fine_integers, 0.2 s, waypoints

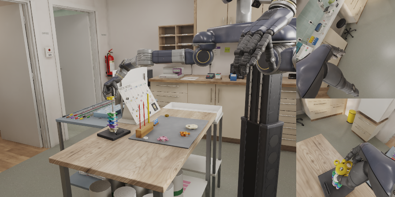R 482 -614 250, 12 38 -92, 94 -35 -3, 26, tips 15 18 124, 15 73 125, 6 45 63, -11 43 56, -22 42 51. L 363 379 499, 0 0 -100, -100 0 0, 96, tips 15 12 123, 21 -106 124, 4 -106 125, -13 -107 122, -28 -104 102. Base. Camera 831 805 565, -38 -90 -23, -92 40 -4
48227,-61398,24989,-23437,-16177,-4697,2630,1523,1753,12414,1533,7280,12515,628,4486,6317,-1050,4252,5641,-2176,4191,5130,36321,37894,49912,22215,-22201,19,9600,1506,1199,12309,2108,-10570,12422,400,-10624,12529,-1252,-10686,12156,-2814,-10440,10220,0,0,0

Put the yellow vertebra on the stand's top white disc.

48276,-61401,18593,-23438,-16180,-4713,1138,1610,2728,12318,1566,6396,12417,626,4483,6371,-1041,4239,5621,-2145,4174,5199,36321,37845,49926,22225,-22209,-23,9600,1506,1199,12309,2108,-10570,12422,400,-10624,12529,-1252,-10686,12156,-2814,-10440,10220,10,-1,1
